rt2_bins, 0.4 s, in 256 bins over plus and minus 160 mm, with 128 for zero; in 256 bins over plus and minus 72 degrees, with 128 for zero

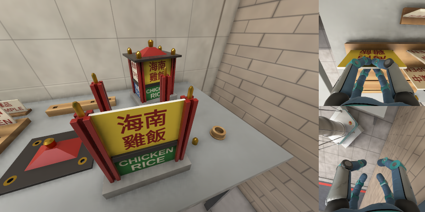R 272 -399 323, 0 0 -100, 8 -100 0, 37, tips 0 -25 123, 25 0 124, 0 25 123, -25 0 123. L 185 809 99, 0 -1 -100, 98 -20 0, 5, tips 0 9 123, 9 0 123, 0 -10 123, -10 0 123. Base. Head 15 35. Camera 162 23 307, 79 21 -57, 26 -97 0

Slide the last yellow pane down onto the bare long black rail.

0 128 128 128 128 128 128 181 128 128 128 128 128 128 128 128 128 128 128 128 131 109 158 128 128 128 255 128 128 128 128 128 128 128 128 128 128 128 128 128 128 128 128 128
